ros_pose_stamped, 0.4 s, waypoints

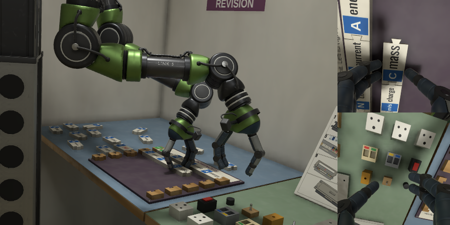R 430 -312 134, -1 0 -100, -68 73 1, 52, tips 0 -35 146, 12 34 147, -12 34 147. L 373 14 24, 0 0 -100, -92 -39 0, 41, tips 0 28 145, 12 -30 147, -12 -29 147. Base. Camera 35 -1212 449, 23 95 -20, 97 -22 7
right_pose: {position: {x: 0.4300, y: -0.3120, z: 0.1335}, orientation: {x: 0.368, y: -0.930, z: -0.003, w: 0.002}}
right_gripper: {position: 0.0517}
right_thumb: {thumb_x: 0.0000, thumb_y: -0.0349, thumb_z: 0.1459}
right_index: {index_x: 0.0115, index_y: 0.0340, index_z: 0.1468}
right_middle: {middle_x: -0.0115, middle_y: 0.0338, middle_z: 0.1467}
left_pose: {position: {x: 0.3728, y: 0.0143, z: 0.0244}, orientation: {x: -0.833, y: 0.553, z: 0.000, w: 0.002}}
left_gripper: {position: 0.0405}
left_thumb: {thumb_x: 0.0000, thumb_y: 0.0284, thumb_z: 0.1450}
left_index: {index_x: 0.0115, index_y: -0.0295, index_z: 0.1466}
left_middle: {middle_x: -0.0115, middle_y: -0.0290, middle_z: 0.1469}
base: {forward: 0.0000, left: 0.0000, turn_left: 0.000}

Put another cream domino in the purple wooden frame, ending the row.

right_pose: {position: {x: 0.4302, y: -0.3116, z: 0.1336}, orientation: {x: 0.370, y: -0.929, z: -0.003, w: 0.002}}
right_gripper: {position: 0.0520}
right_thumb: {thumb_x: 0.0000, thumb_y: -0.0349, thumb_z: 0.1460}
right_index: {index_x: 0.0115, index_y: 0.0343, index_z: 0.1468}
right_middle: {middle_x: -0.0115, middle_y: 0.0343, middle_z: 0.1468}
left_pose: {position: {x: 0.3518, y: 0.0854, z: 0.0642}, orientation: {x: -0.831, y: 0.557, z: -0.001, w: 0.001}}
left_gripper: {position: 0.0510}
left_thumb: {thumb_x: 0.0000, thumb_y: 0.0343, thumb_z: 0.1450}
left_index: {index_x: 0.0115, index_y: -0.0338, index_z: 0.1466}
left_middle: {middle_x: -0.0115, middle_y: -0.0334, middle_z: 0.1469}
base: {forward: 0.0000, left: 0.0001, turn_left: 0.000}
